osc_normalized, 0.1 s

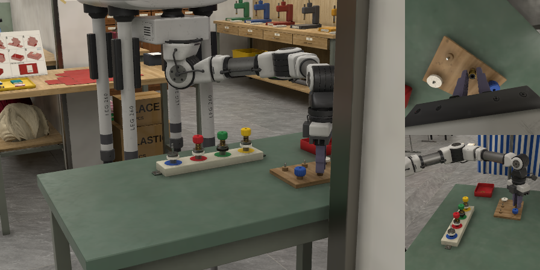R 859 62 36, 1 0 -100, 68 -74 1, 20. Base. Camera 1895 -846 500, -84 46 -27, 49 87 -3

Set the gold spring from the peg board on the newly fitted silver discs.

[0.000, 0.000, 0.000, 0.000, 0.000, 0.000, 0.82, 0.000, 0.000, 0.000]
